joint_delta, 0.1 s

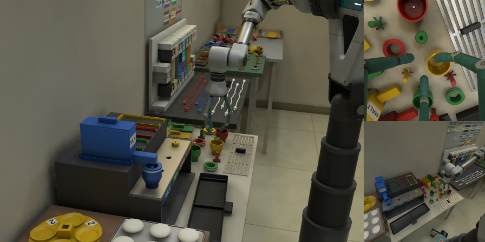R joints 63 85 -110 131 53 -58 -42, 314 -390 98, 1 1 -100, -16 99 0, 39, tips 0 -26 199, 22 13 200, -23 13 199. Torso joints 463. Base. Camera 765 1079 742, -20 -91 -37, -98 20 3

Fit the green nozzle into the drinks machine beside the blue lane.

R467518481473469549480501t500500500i500500500m500500500 B500500500
